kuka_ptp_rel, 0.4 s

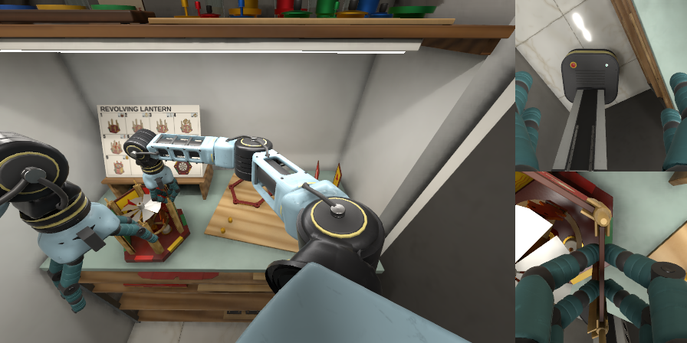R joints 78 41 -76 67 -105 90 -37, 596 -306 974, 6 -6 -100, -48 -88 2, 0, tips 19 -6 130, 19 7 130, -19 7 131, -19 -6 130. L joints 100 2 -83 84 -81 99 -6, 402 -80 1114, 0 0 -100, 0 -100 0, 112, tips 19 66 131, 19 -66 131, -19 -66 131, -19 66 131. Torso joints 745. Base. Head -60 39. Camera 96 -75 1456, 39 -67 -63, -86 -50 0

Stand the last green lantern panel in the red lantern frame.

R: PTP_REL {A1 0.00, A2 0.18, A3 0.02, A4 0.42, A5 -0.01, A6 0.07, A7 0.23}
R: GRIP(9.5)
R: SET_thumb({thumb_x 0.0, thumb_y -29.3, thumb_z 12.6})
R: SET_index({index_x 0.0, index_y 42.1, index_z 27.0})
R: SET_middle({middle_x 0.0, middle_y 42.8, middle_z 30.2})
R: SET_ring({ring_x 0.0, ring_y -41.0, ring_z 26.8})
L: PTP_REL {A1 0.04, A2 0.14, A3 0.05, A4 0.33, A5 0.03, A6 0.00, A7 0.20}
